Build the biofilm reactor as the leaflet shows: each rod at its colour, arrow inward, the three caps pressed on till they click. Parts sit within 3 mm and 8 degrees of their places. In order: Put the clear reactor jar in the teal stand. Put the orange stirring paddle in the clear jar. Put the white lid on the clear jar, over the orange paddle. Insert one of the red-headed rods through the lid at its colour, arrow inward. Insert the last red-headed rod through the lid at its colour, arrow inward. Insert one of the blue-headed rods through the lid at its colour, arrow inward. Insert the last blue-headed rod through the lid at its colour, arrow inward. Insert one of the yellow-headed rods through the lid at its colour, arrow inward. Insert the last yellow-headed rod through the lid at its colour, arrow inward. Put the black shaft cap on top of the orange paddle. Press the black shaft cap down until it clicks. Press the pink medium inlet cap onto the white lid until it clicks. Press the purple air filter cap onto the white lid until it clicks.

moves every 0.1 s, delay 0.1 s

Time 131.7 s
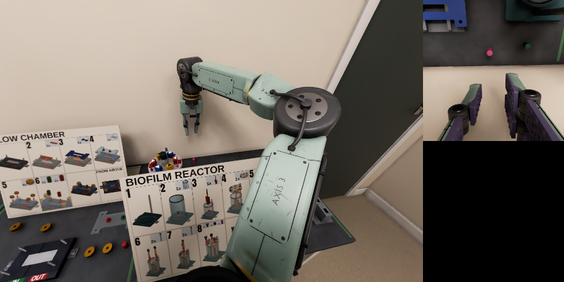C536 R479588380491599511402493481027e543537306

R500513500e505510505
R500523500e510522510
R499532499e513533513
R499538499e513539514
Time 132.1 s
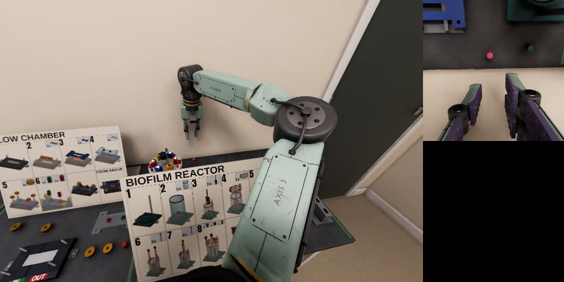C536 R478595380491599511402493481027e545542308

R499539500e510534511
R499539500e507525507
R499535499
R499526499
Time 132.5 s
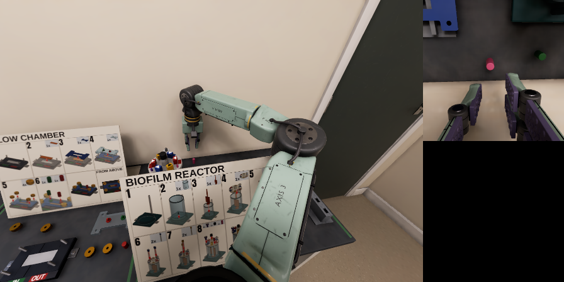C536 R478611380491599511402493481027e550556312

R499517499
R500508499
hold
hold
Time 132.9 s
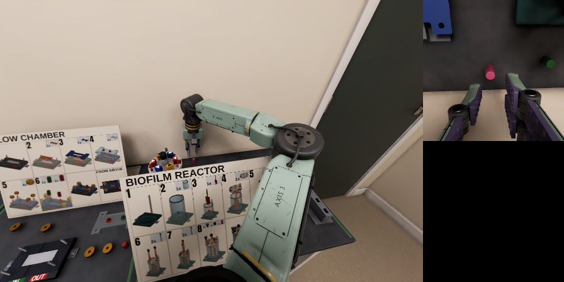C536 R478618380491599511402493481027e551559313

R500500500
hold
Re496485497
Re492472494
Re488466492
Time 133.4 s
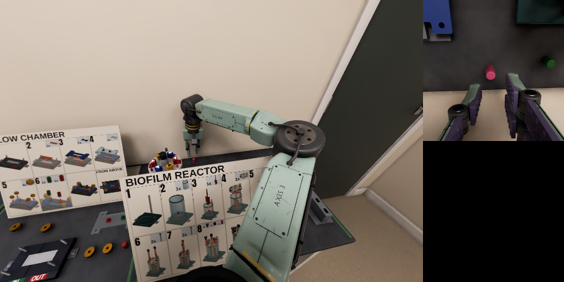C536 R478618380491599511402493481027e550557312

Re487467491
Re485469492
Re485472492
Re488480494
